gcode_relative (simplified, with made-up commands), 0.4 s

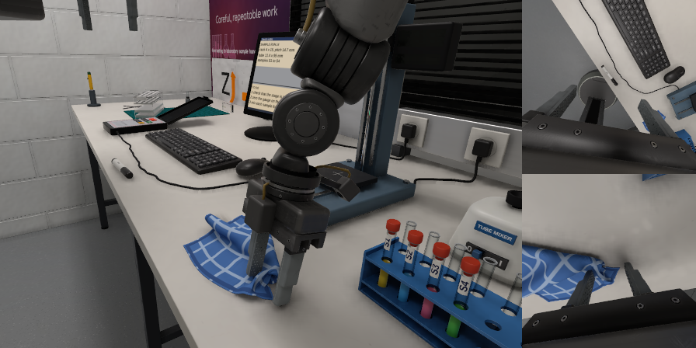R 64 -504 18, -15 14 -98, -71 -71 1, 54. L 455 -38 346, 0 0 -100, 0 -100 0, 110. Camera -274 -563 295, 92 19 -35, 22 -98 2

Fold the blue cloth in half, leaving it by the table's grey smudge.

T1 G91 G1 X-0.4 Y0.1 Z6.8
